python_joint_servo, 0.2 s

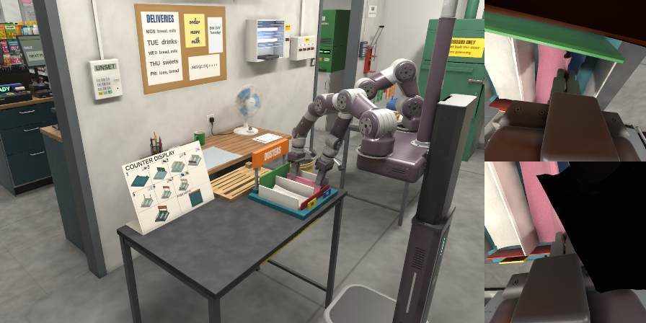R joints -33 20 86 55 -43 5 75, 376 -3 82, 23 7 -97, 2 -100 -7, 8. L joints -25 69 24 47 -9 42 33, 518 -2 78, 0 12 -99, 0 -99 -12, 8. Torso joints 854. Base. Camera -371 1444 832, 61 -70 -37, -76 -65 -1
right.servo_j([-0.575, 0.356, 1.509, 0.969, -0.757, 0.094, 1.312])
right.gripper.move(0.008)
left.servo_j([-0.445, 1.211, 0.422, 0.819, -0.161, 0.741, 0.569])
left.gripper.move(0.008)
torso.move(0.854)
base.move(0.000, 0.000, 0.000)

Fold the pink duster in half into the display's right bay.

right.servo_j([-0.554, 0.367, 1.562, 0.909, -0.779, 0.094, 1.317])
right.gripper.move(0.004)
left.servo_j([-0.457, 1.252, 0.411, 0.789, -0.140, 0.726, 0.565])
left.gripper.move(0.005)
